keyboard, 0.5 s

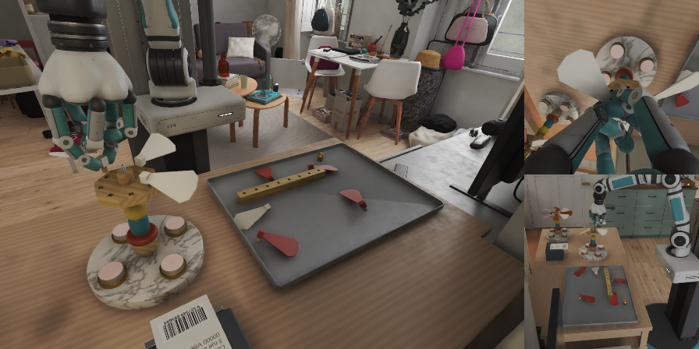R -229 216 355, -5 99 -12, 95 1 -31, 25, tips 0 29 98, 12 -4 146, 5 -15 115, -4 -17 114, -12 -3 146. Base. Camera 431, 2 56 83, 100 -3 0

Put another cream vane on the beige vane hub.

> d1 f5 s1 z6
